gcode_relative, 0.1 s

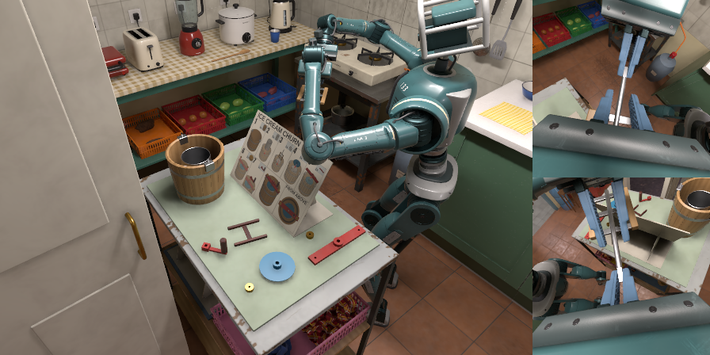R 442 -8 1203, -12 66 -74, 98 19 1, 7. L 429 58 1220, 13 -69 -71, -98 -19 0, 29. Base. Camera 49 1302 1835, 33 -69 -64, -91 -42 0

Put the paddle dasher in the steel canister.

T1 G91 G1 X2.0 Y-2.2 Z1.0 A0.0 B-1.0 C0.0 S0.0
T2 G91 G1 X1.4 Y4.7 Z12.2 A0.0 B0.1 C2.0 S35.9
